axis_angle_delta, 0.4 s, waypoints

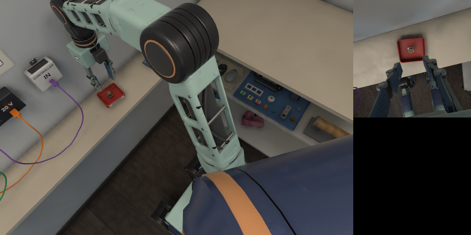R 535 -50 122, 0 0 -100, 0 -100 0, 50. Base. Camera 44 178 756, 28 -37 -89, -79 -61 0

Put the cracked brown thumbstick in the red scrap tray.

position: -0.6 0.1 1.0; rotation: 0.51 0.02 0.86 0.5; gripper: 6.0
base: 0.0 0.0 0.0
